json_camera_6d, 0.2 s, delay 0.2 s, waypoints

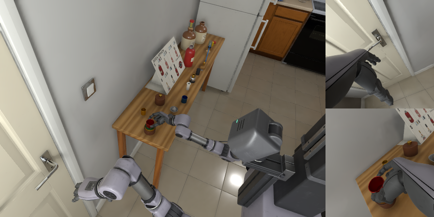R -73 87 1337, -87 47 19, -20 -65 73, 30, tips 15 14 124, 23 74 126, 5 45 62, -12 43 56, -28 40 51. L -256 326 811, -9 69 72, 94 29 -16, 96, tips 15 12 123, 26 -105 124, 5 -106 125, -16 -106 122, -40 -102 103. Base. Camera 1892, 9 -69 -72
{"right": {"position": [-0.073, 0.087, 1.337], "rotation": [-0.461, -0.595, -0.658, -0.197, -0.655, 0.730], "gripper": 0.030, "thumb": [0.015, 0.014, 0.124], "index": [0.023, 0.074, 0.126], "middle": [0.005, 0.045, 0.062], "ring": [-0.012, 0.043, 0.056], "little": [-0.028, 0.040, 0.051]}, "left": {"position": [-0.256, 0.326, 0.811], "rotation": [0.320, -0.663, 0.676, 0.943, 0.291, -0.161], "gripper": 0.096, "thumb": [0.015, 0.012, 0.123], "index": [0.026, -0.105, 0.124], "middle": [0.005, -0.106, 0.125], "ring": [-0.016, -0.106, 0.122], "little": [-0.040, -0.102, 0.103]}, "base": [0.000, 0.000, 0.000]}

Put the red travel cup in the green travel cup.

{"right": {"position": [-0.075, 0.095, 1.346], "rotation": [-0.462, -0.595, -0.658, -0.196, -0.655, 0.730], "gripper": 0.031, "thumb": [0.014, 0.013, 0.124], "index": [0.023, 0.076, 0.126], "middle": [0.005, 0.045, 0.062], "ring": [-0.012, 0.043, 0.056], "little": [-0.027, 0.040, 0.051]}, "left": {"position": [-0.256, 0.326, 0.811], "rotation": [0.320, -0.664, 0.676, 0.943, 0.291, -0.161], "gripper": 0.096, "thumb": [0.015, 0.012, 0.123], "index": [0.026, -0.105, 0.124], "middle": [0.005, -0.106, 0.125], "ring": [-0.016, -0.106, 0.122], "little": [-0.040, -0.102, 0.103]}, "base": [0.000, 0.000, 0.000]}
